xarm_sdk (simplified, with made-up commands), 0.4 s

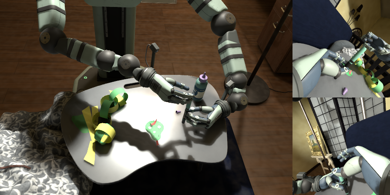R 540 237 369, -3 95 -32, 98 8 17, 30, tips 13 18 105, 20 61 105, 6 61 105, -9 34 55. L 545 257 267, -21 -98 -2, -98 21 4, 7, tips 14 -28 105, 20 -47 106, 5 -48 105, -9 -37 47. Camera 1044 38 932, -65 9 -75, 6 100 7
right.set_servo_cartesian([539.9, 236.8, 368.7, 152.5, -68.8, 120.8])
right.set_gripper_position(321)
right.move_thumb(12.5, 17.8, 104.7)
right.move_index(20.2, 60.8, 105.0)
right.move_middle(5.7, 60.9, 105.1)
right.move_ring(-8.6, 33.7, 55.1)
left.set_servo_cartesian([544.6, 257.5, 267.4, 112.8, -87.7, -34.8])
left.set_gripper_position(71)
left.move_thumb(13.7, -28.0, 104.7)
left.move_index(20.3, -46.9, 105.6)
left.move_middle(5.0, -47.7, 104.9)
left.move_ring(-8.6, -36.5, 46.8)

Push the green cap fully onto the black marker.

right.set_servo_cartesian([538.0, 241.3, 369.1, 158.0, -51.6, 117.4])
right.set_gripper_position(319)
right.move_thumb(12.8, 18.5, 104.7)
right.move_index(20.1, 60.0, 104.9)
right.move_ring(-8.6, 33.7, 55.2)
left.set_servo_cartesian([544.4, 257.9, 265.3, 113.0, -87.4, -34.9])
left.set_gripper_position(0)
left.move_thumb(11.7, -40.0, 100.7)
left.move_index(18.6, -39.4, 102.8)
left.move_middle(4.7, -43.3, 102.9)
left.move_ring(-8.6, -36.6, 46.8)
